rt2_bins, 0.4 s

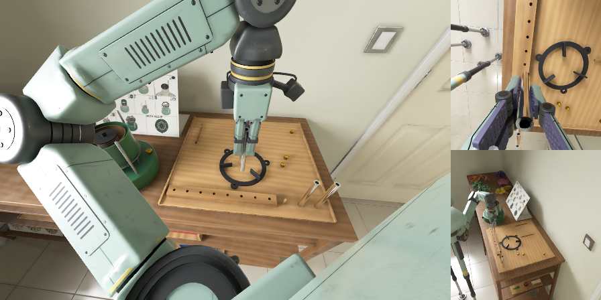R 429 -191 263, 0 -1 -100, 88 -47 1, 14. Base. Head -28 46. Camera 227 -38 506, 61 -33 -72, -47 -88 0

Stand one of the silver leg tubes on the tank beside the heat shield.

0 177 200 141 128 128 134 238 128 128 128 128 128
